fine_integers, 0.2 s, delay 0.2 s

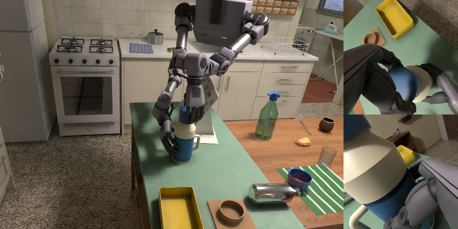R 638 100 899, 0 90 -43, 100 0 0, 86, tips 15 -1 125, 25 101 125, 5 99 126, -15 98 123, -38 93 107. L 641 106 1058, -32 -24 -92, -75 -53 40, 67, tips 15 -6 124, 24 -87 125, 5 -89 125, -14 -82 122, -35 -81 110. Base. Camera 1598 484 1582, -80 -38 -46, -46 88 8
63752,10045,89905,-15279,-15222,-9643,8594,1503,-109,12457,2548,10100,12525,500,9871,12574,-1534,9805,12278,-3785,9346,10714,64086,10576,105802,24547,-12685,-2503,6671,1511,-637,12426,2419,-8748,12543,500,-8867,12543,-1388,-8174,12196,-3514,-8079,10969,0,0,0

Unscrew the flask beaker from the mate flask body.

63747,10005,89906,-15285,-15207,-9697,7108,1723,4142,12054,2846,8481,12827,300,8441,12570,-1730,9155,12352,-3747,9372,10707,63861,10695,105727,27021,-3216,-646,5254,1606,-1231,12412,2417,-8319,12524,500,-8634,12521,-1405,-8153,12194,-3479,-8089,10966,14,5,2
